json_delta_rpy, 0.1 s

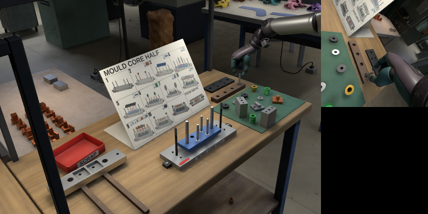R 745 -99 73, 0 0 -100, 63 77 0, 7, tips 15 31 125, 16 63 126, 7 43 74, -10 40 66, -21 39 60. Base. Camera -263 855 702, 76 -41 -50, -50 -87 -6

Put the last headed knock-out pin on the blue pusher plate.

{"arm": {"position": {"x": -0.3, "y": 0.0, "z": -0.4}}}
